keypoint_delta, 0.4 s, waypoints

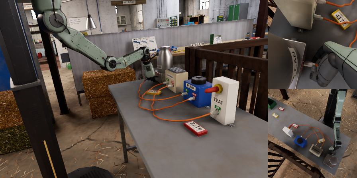R 133 443 1446, 22 71 67, 2 69 -73, 0, tips 16 45 127, 25 67 131, 8 52 82, -14 49 74. Base. Camera 482, -3 34 94, 100 9 0

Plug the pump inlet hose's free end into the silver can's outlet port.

R514497505502495505502502499t507507498i502490496m500500496r500502496 B500500499
